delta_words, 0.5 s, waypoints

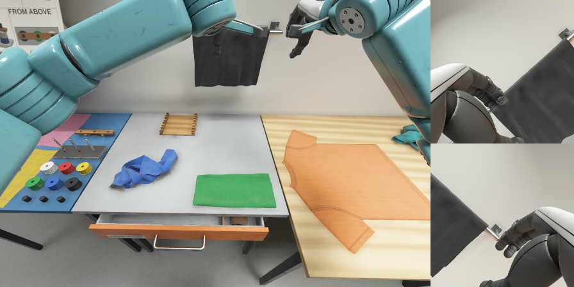R 200 119 488, 1 82 57, 0 -57 82, 45, tips 15 17 124, 21 77 125, 4 77 125. L 4 120 489, 1 82 58, 0 58 -82, 46, tips 15 -16 124, 21 -77 125, 4 -77 125. Base. Head 0 45. Camera 1292, 0 71 71, 100 0 0

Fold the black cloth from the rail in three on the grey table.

R right 2 tipaway 0t500500500 L right 3 near 1 tipaway 0 close 1t500500500i500500500 B526530500 E500500
